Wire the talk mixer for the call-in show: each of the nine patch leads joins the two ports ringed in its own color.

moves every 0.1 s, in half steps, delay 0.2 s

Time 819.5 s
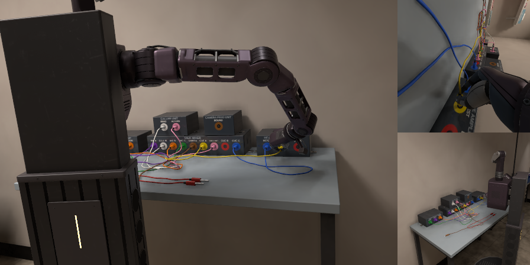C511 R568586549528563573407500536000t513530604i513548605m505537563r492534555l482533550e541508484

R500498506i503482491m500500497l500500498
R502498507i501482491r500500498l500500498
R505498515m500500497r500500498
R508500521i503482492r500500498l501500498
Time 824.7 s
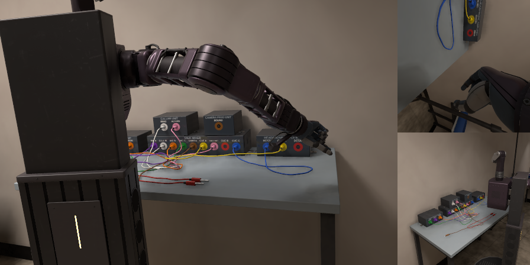C511 R583570474573563473534501594015t513520604i512559606m505537562r492534555l482532550e505504424

R483498438500540500500e504462504
R485500440500540500500e504468504
R483500438500540500500e500478503
R485500440499538501500e505476507
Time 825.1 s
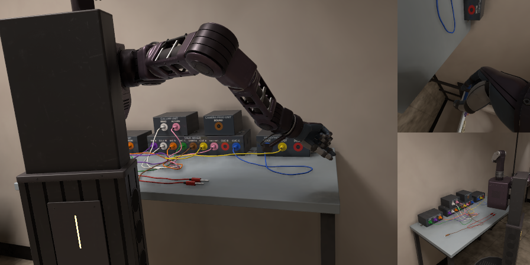C511 R580570461563563454559500581015t513520604i512559606m505537562r492534555l482532550e505496424

R483500438499538501500e513468515
R486508441500538500500e525470523
R486518444500540500500e534480528
R488526448499538499500e541492532
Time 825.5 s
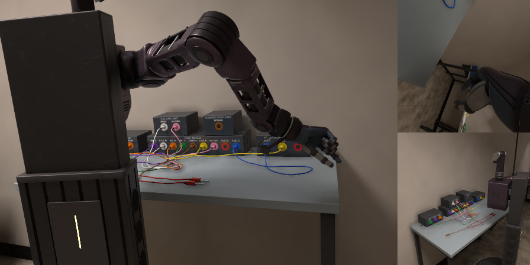C511 R576570447548564439579500562015t513520604i512559606m505537562r492534555l482532550e507490426

R487534452497538500500e547496538
R488530462499532501500e541502535
R493520475500522500500e526506522
R497510486500512500500e515506511
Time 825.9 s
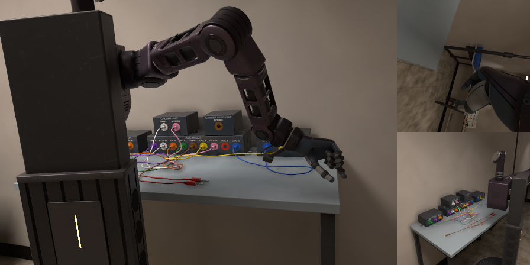C511 R573577436529563428593500538015t513520604i512559606m505537562r492534555l482532550e515489433

R496504496e509502508
Re503504503
hold
hold
